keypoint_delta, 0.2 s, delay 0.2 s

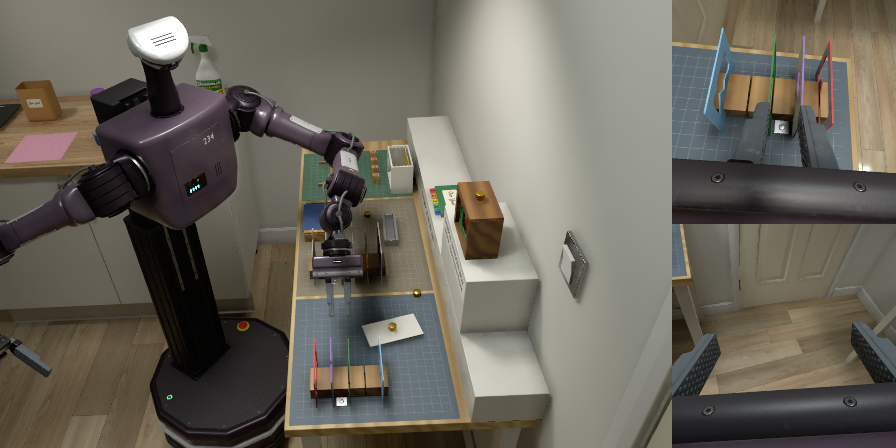R -587 800 596, 81 47 -36, -28 -25 -93, 110. L -39 921 871, 1 67 -74, -100 -1 -2, 24. Base. Camera 1879, -3 61 79, 100 5 0

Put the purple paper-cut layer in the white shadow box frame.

R500500500500500500500500500 L478514427501499500501499500 B500500500
